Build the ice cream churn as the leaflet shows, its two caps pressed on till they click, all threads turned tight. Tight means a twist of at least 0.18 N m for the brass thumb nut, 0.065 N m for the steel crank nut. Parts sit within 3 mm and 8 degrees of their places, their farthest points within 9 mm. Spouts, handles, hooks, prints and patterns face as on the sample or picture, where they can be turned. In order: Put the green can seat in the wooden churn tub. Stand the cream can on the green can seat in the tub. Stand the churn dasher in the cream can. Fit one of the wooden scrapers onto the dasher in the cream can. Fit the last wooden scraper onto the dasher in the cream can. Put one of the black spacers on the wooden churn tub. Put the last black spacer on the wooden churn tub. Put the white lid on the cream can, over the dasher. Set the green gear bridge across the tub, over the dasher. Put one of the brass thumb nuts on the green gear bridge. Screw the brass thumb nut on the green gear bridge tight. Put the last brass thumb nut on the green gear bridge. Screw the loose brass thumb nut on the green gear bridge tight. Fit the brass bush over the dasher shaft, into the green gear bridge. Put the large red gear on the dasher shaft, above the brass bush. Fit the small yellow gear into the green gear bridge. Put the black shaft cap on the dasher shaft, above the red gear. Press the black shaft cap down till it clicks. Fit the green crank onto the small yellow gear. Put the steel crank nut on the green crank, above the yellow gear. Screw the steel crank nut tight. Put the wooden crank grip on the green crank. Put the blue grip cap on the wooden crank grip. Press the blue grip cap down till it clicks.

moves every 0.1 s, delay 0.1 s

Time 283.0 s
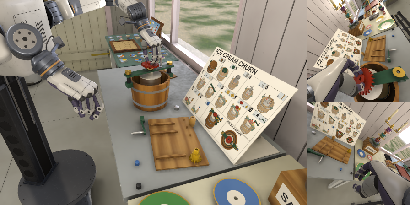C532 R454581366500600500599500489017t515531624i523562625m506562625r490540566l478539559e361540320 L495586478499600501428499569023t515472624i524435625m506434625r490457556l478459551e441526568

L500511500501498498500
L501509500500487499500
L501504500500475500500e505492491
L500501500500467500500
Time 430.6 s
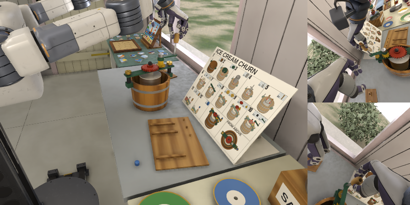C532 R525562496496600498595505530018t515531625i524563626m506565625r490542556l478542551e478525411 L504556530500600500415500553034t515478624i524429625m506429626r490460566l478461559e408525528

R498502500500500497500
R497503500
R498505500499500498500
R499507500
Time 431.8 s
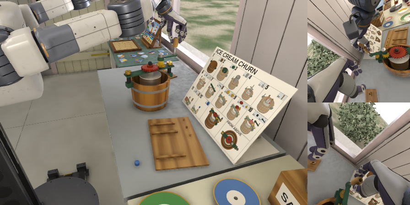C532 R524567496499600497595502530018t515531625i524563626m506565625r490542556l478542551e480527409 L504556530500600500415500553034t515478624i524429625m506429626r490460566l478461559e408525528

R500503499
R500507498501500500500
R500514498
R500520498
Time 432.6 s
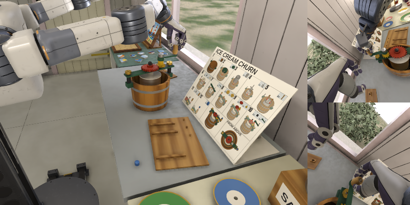C532 R524577495499600498595502531018t515531625i524563626m506565625r490542556l478542551e482532407 L504557530500600500415500553034t515478624i524429625m506429626r490460566l478461559e408525528

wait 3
Rt500506498i499497499m500497498
Rt500501500i500500501m500499500
Rt500498500i500502500m500502500
Rt500496500i500504500m500504500
Rt500492500i500507499m500507500r500499502l500499501
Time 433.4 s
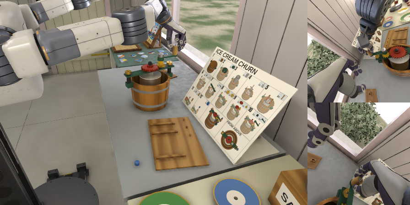C532 R524577495499600498595501530021t515530625i524564626m506566626r490542556l478542551e482532407 L504556530500600500415500553034t515478624i524429625m506429626r490460566l478461559e408525528

Rt500494500m500505500r500498506l501498505
Ri500503500m500501500r500499505l500499504
Rm500498500l501498504
R501493500t500501500r500500502l501499504
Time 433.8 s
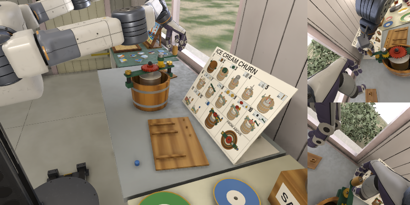C532 R524577495499600498595502530033t515523625i524571626m506572625r490541561l478540555e482532407 L504556530500600500415500553034t515478624i524429625m506429626r490460566l478461559e408525528

R501482500r500500502l501499504
R499469496500499500500r500500502e499481496
R495460489500496499500r500500502
R491466474500492499500t500504499i499497499m500498499r500499503
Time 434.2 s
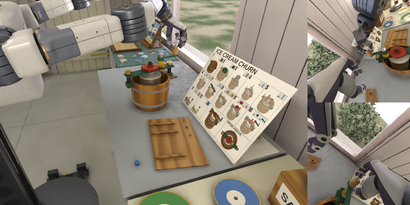C532 R524571495499600498595502531032t515524625i524570626m506570626r490541563l479539559e482529407 L504557530500600500415500553034t515478624i524429625m506429626r490460566l478461559e408525528

R486486458500489499500t501508498i499495499m500496499r500500501l500501499
R484506444501488500500t500503500i500498500m500499500r500500501l500501500
R481518437501487500500t500504500i500498500m500498500r500500499e524507422
R480524436501487500500t500497501i500500501m500500501r500500501
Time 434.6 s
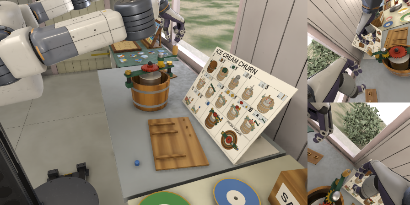C532 R519565479501600499590499544024t515529624i524567625m506568625r490540565l478539559e491526381 L504557530500600500415500553034t515478624i524429625m506429626r490460566l478461559e408525528

R478526436500486500500m500499500
R478527437500486500500t500497500
R479527437500486501500i500500499
R479527436500486501500e492518426
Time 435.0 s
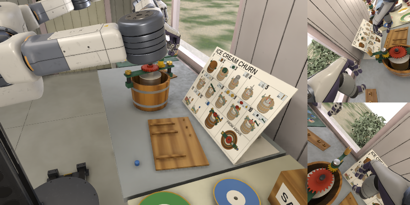C532 R512573458503600500582498557025t515527624i524567626m506567625r490540566l478540559e494530360 L504556530500600500415500553034t515478624i524429625m506429626r490460566l478461559e408525528

R479527435500486501500e484514424
R479526436501486500500
R479527436501486500500
R480525437501486500500
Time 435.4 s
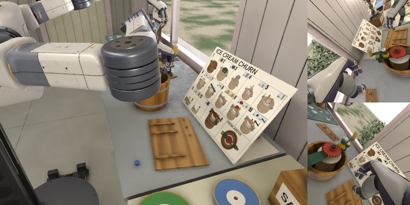C532 R503584431503600501568497573025t515527624i524567625m506567625r490540566l478540559e485538325 L504557530500600500415500553034t515478624i524429625m506429626r490460566l478461559e408525527

R480526437500486500500
R479527437500486500500
R479527437501486500500
R480529438501486500500
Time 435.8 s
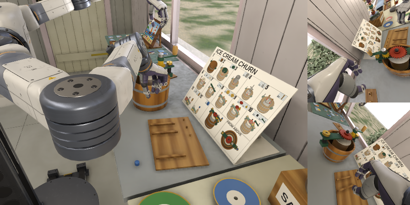C532 R495594407503600503554496584025t515527624i524567625m506567625r490540566l478540559e466543300 L504556530500600500415500553034t515478624i524429625m506429626r490460566l478461559e408525527

R481533440501486500500
R482538444500486501500
R484545450500486500500
R487549458501487500500
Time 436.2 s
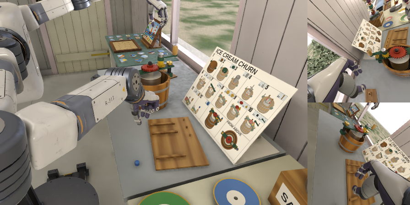C532 R487607385502600505538495592025t515527624i524567625m506567625r490540566l478540559e444543286 L504556530500600500415500553034t515478624i524429625m506429626r490460566l478461559e408525527

R491551470501488500500
R495547481500490500500
R498540491500492500500
R500528496
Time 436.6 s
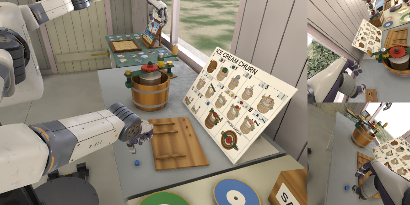C532 R484625374501600506524494597026t515527624i524567625m506567625r490540566l478540559e443542285 L504556530500600500415500553034t515478624i524429625m506429626r490460566l478461559e408525527

R500514499500498500500
hold
hold
R500500500
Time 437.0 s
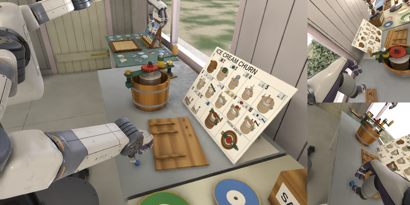C532 R484630374501600506522494597026t515527624i524567625m506567625r490540566l478540559e445543286 L504556530500600500415500553034t515478624i524429625m506429626r490460566l478461559e408525527

hold
R500504501
R500507501
R500513501
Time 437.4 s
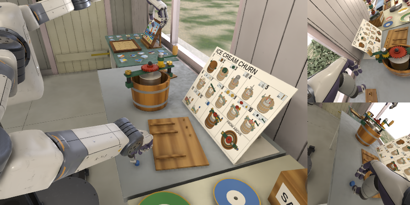C532 R484631374501600506522494597026t515527624i524567625m506567625r490540566l478540559e445543286 L504556530500600500415500553034t515478624i524429625m506429626r490460566l478461559e408525527

R501516500t500503500i500498500m500497500
R500517500t500504500i500496500m500495500
R500515500t500504500
R500510500t500504500i500496500m500495500
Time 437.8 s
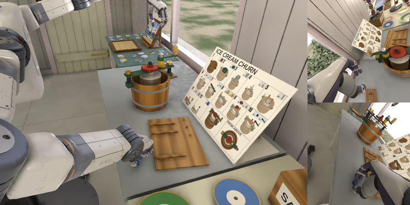C532 R484637374501600506522494597018t515530624i524564625m506562625r490540566l478540559e449544288 L504557530500600500415500553034t515478624i524429625m506429626r490460566l478461559e408525527

Rt500504500i500496500m500495500
Ri500496500m500495500
Rt500505500i500496500m500495500
Rt499500500i500496500m500501500
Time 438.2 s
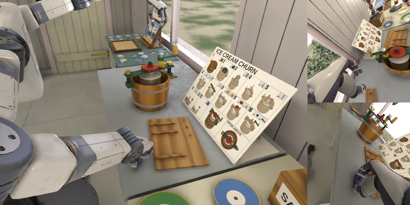C532 R484638374501600506522494597012t515531625i524559625m506558626r490540566l478540559e449545288 L503556530500600500415500553034t515478624i524429625m506429626r490460566l478461559e408525527

R500499501i500496500
R500491501t500500499m500501499
R501479502500501499500t501507499i500499500m500496499
R502466505500504499500t501510498i499499499m500495499r500500497l501500498
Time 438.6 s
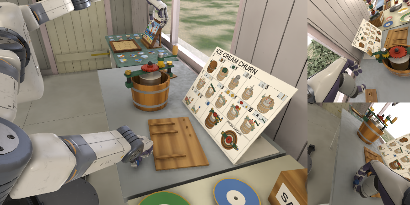C532 R484636374501600506522494597012t515531624i524556626m506559625r490540566l478540559e449544288 L504557530500600500415500553034t515478624i524429625m506429626r490460566l478461559e408525527

R503457511500506500500t501508498
R506451521500508501500r500500497l500500497
R511448532500509500500i500497499m500495498r500500497
R515451543500510500500l500500498
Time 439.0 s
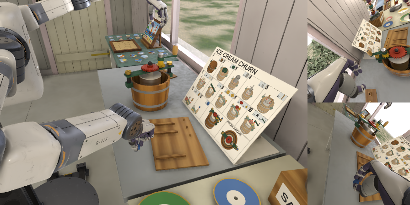C532 R486617381502600506531494595010t515533624i524558625m507558626r490540562l479540556e446543286 L504556530500600500415500553034t515478624i524429625m506429626r490460566l478461559e408525527

R517456550500510500500t500507498r500500497l501501498
R518462555500511501500i499497499m499496498r500501498l501501498e551501533 Le500500501
R519466558500511500500r500501498l500501498e556496542
R520470560499511500500
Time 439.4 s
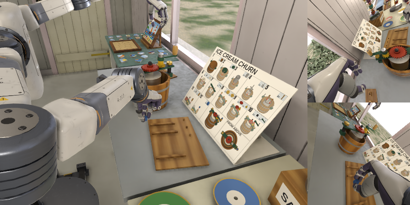C532 R493602401503600505544494590010t515533624i524557625m506557625r490541559l479541554e463543297 L504556530500600500415500553034t515478624i524429625m506429626r490460566l478461559e408525528

R520473561500510500500
R520473562500510500500
R520474561500510500500
R520474562500511500500e537487565
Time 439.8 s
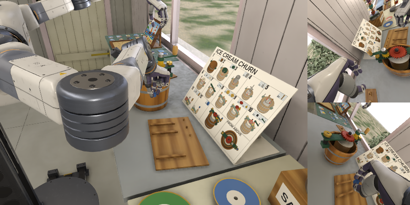C532 R501592424503600504555495583010t515533624i524557625m506557625r490541559l478541553e482541319 L504557530500600500415500553034t515478624i524429625m506429626r490460566l478461559e408525528

R520474561500510500500r500501499e530485566
R520473562500510500500t500508498m500496498e524483566
R520473562500510500500t500509498i499496499m500495498r500501499l500500499e518483566
R520473561500511500500r500501498l500501499
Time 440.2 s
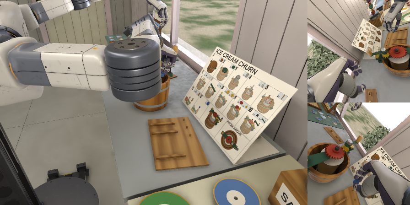C532 R509582447502600503566496575010t516533624i523557625m506557625r490542558l478541553e492535344 L504557530500600500415500553034t515478624i524429625m506429626r490460566l478461559e408525528

R520473561500511500500l500501499
R520474561500510500500l500501499
R520474561500510500500
R520474561500510499500
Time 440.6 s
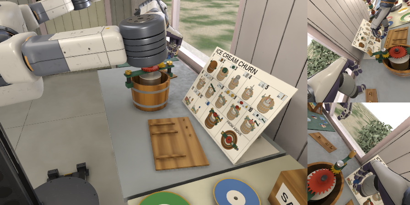C532 R516573468502600502574497567010t515533625i523557625m506557625r490543556l478542551e494531363 L504556530500600500415500553034t515478624i524429625m506429626r490460566l478461559e408525528

R519476559500510499500e485487569
R518480553500509499500e481489564
R515487544501507499500e481494554
R511500530501505499500e485500535
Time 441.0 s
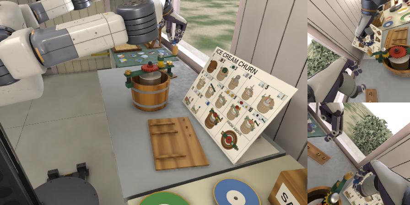C532 R523564491502600502583497556010t515533625i523557625m506557625r490543556l478542551e487525394 L504557530500600500415500553034t515478624i524429625m506429626r490460566l478461559e408525528

R507508517e492504521
R504509506
R502504501500501500500
hold
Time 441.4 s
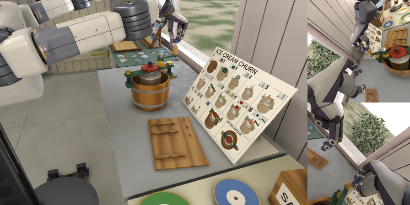C532 R525566496503600502584497554010t515533625i523557625m506557625r490543556l478542551e485527400 L504556530500600500415500553034t515478624i524429625m506429626r490460566l478461559e408525528

hold
hold
R500502500
R499504500
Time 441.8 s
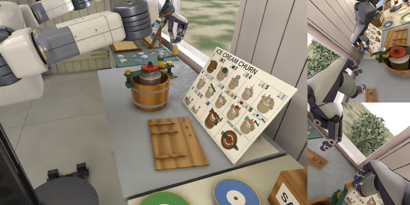C532 R525566496503600502584497554010t515533625i523557625m506557625r490543556l478542551e485527400 L504557530500600500415500553034t515478624i524429625m506429626r490460566l478461559e408525528

R499506500
R500507500
R500507499
hold
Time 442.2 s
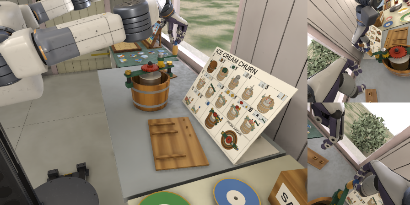C532 R525569495503600502584497554010t515533625i523557625m506557625r490543556l478542551e485528400 L504556530500600500415500553034t515478624i524429625m506429626r490460566l478461559e408525528

hold
hold
Rt499506498i500497498m500496498 L488498505t500493500i500505500m500507500
Rt500502500i500499500m500499500 L475496509t500487500i500511500m500513500e473496518
Rt500499500i500501500m500501500 L458495508500499500500t500487500i500512500m500512500e453496529
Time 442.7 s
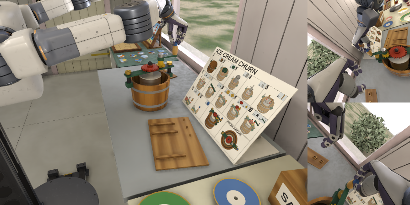C532 R525569495503600502584497554010t515533625i524557625m506557625r490543556l478542551e485528399 L502556531500600500415500553027t515474625i524431625m506433626r490460566l478461559e403525531

Rt500497500i500503500m500503500 L448498498500499500500t500495500i500505500m500506499e443498531
Rt500495500i500505500m500505500 L449506476500498500500t500499500i500503500e441501528
R500500500t500495500i500507500m500507500r500499502l501498503 L456515454t500496499i499502500m500503499r500500499e450502520
R501493500t500498500i500505500r500498506l500499503 L464521439500499501500t500498500i500503500m500501500r500500501
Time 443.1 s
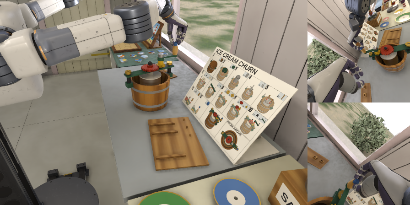C532 R525569496503600502584497554018t515529625i524562625m506562625r490543556l478542551e485528399 L483557528500600500414500551010t515466625i524440625m506442625r490460566l478461559e382525541

R502487500t500501500i500502500m500502500r500499505l500499504 L467522435500499501500t500496499m500502500r500500499
R501484500 L467523434500498500500t500501500i500501500m500499500r500500501
R500486501r500500502 L467522435t500501500e484497503
R500491500r500500502l500500502 L468522436499499500500
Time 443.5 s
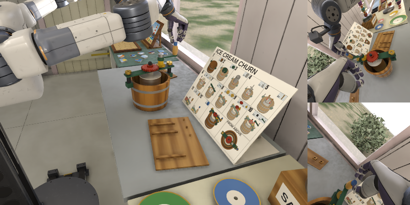C532 R525565495503600502584497554022t515529625i524565625m506565625r490541562l478541556e485526400 L471565504500600501413500549005t515463624i524443625m506443625r490460566l478461559e373525544

R500496500r500500502 L472523435499499501500
Rr500500502 L482527435499498501500
Rr500500502l501500501 L494531436
L509533445499498500500e543498487
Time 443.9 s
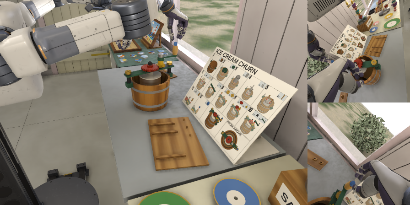C532 R525563495503600502584497554021t515529625i524565625m506565625r490541564l478541557e485525400 L461574480500600501412500548006t515464624i524443625m506442625r490460567l479461559e378524542

Rr500499501 L521531457e547501484
Rr500499501l500499501 L524527473
L520521484
L511513494
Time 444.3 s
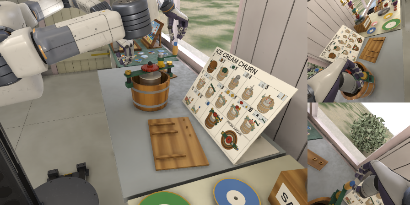C532 R525563495503600502584497554021t515529625i524565625m506565625r490540566l479540558e485525400 L467584465500600500412500547007t515464624i524443625m506442625r490460567l479461559e391524538

Rl501499501
hold
hold
hold
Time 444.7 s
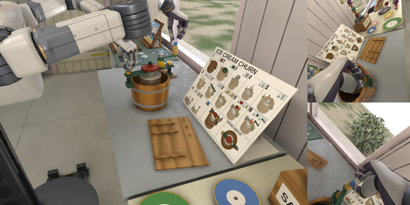C532 R525563496503600502584497554021t515529625i524565625m506565625r490540566l479539560e485525400 L470588464500600500411500546007t515464624i524443625m506442625r490460567l479461559e394526537

Rt504502500i500504501m500501500 L501500500
Rt527512497i502522501m500512503r500499505l500500501
Rt546532485i503554491m500545503r498507532l499500514
Rt545549469i503565477m499564493r494547553l492522540
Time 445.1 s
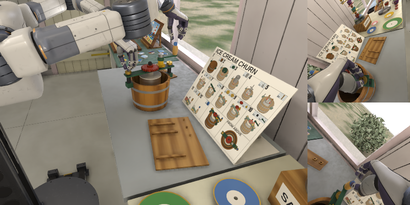C532 R525563495503600502584497554031t543541622i526591626m506583630r491539577l479538564e485525400 L470588464500600500411500546007t515464624i524443625m506442625r490460567l479461559e394526537

Rt520556458i500547476m498567476r490592533l481564537
Rt494545464i499523483m498540478r493590501l481577512
Rm499518486r500553481
Rt490509495i499499501m500503497l498519489
